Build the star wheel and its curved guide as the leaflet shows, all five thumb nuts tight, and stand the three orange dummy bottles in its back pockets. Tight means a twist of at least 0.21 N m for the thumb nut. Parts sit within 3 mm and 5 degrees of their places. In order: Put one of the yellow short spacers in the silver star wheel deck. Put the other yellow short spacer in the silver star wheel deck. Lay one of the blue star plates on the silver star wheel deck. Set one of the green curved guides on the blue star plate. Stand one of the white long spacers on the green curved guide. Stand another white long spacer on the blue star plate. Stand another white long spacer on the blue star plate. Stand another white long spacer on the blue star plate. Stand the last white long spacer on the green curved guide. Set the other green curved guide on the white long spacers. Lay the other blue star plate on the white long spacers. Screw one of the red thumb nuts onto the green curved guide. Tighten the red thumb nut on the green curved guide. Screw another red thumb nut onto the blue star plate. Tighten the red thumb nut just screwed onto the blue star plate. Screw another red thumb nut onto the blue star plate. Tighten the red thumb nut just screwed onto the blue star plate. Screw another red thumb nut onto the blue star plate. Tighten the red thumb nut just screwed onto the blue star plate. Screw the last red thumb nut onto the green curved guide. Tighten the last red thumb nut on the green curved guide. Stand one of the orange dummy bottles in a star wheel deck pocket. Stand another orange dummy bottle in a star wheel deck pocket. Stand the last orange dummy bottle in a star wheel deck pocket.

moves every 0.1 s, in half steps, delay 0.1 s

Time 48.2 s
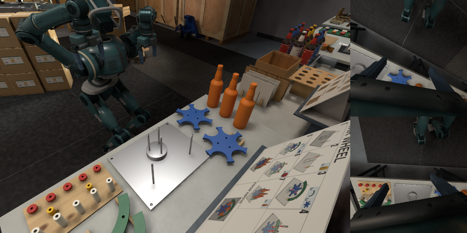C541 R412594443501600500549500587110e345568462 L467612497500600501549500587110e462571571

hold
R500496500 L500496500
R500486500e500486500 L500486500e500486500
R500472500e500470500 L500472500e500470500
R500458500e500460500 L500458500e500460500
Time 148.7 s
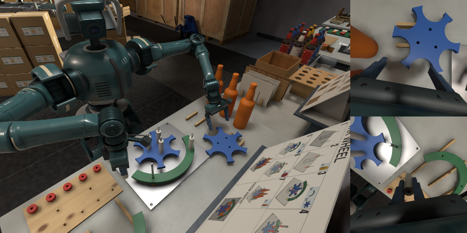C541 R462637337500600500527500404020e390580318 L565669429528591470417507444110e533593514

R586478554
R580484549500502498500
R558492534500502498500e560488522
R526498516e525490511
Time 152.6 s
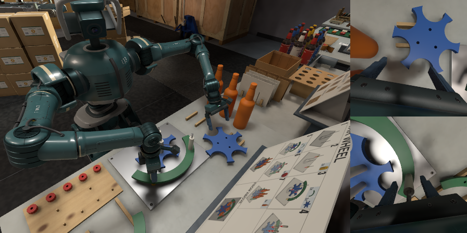C541 R484662350500600500524500403060e417589322 L565669429528591470417507444110e533593514

R499428492500496498500e488460502
R497412479500488498500
R490424452502482498500
R484456421503478496500
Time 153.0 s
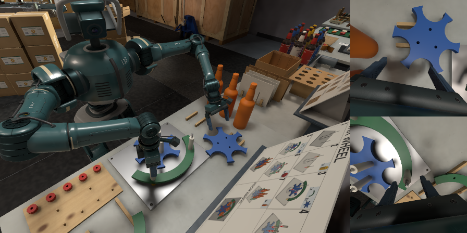C541 R484650349502600500527499404060e414582322 L565669429528591470417507444110e533593514

R481488401503476496500
R479508394503476496500
R481518395501476496500
R481526397501476496500
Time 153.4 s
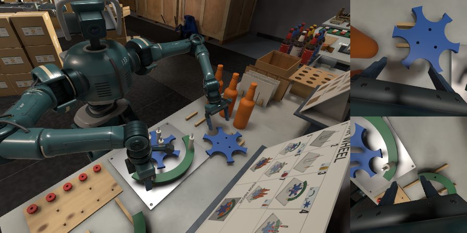C541 R481642332504600502542500409060e403584319 L565669429528591470417507444110e533593514

R481532399503476496500
R479536400503474496500
R479538400503474496500
R480540403503476496500e506522499
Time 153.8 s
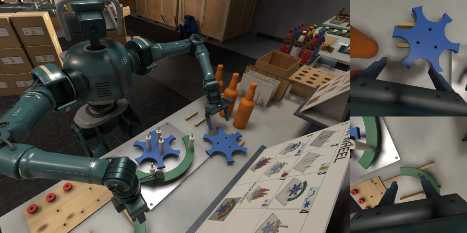C541 R476649307507600505560500420060e399590317 L565669429528591470417507444110e533593514

R482544405501476496500e518520500
R482546405501476496500
R483550411503476496500
R486552424503478496500
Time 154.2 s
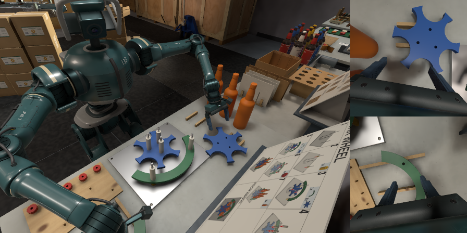C541 R471658286508599509573500432060e402595317 L565669429528591470417507444110e533593514

R491542446500484498500
R497520475500492498500
hold
hold
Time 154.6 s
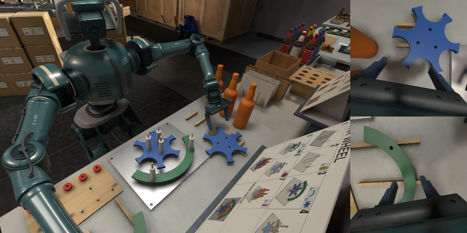C541 R469667274509599512581500441060e411602320 L565669429528591470417507444110e533593514

hold
R502518502
R503536504500502500500
R503546504
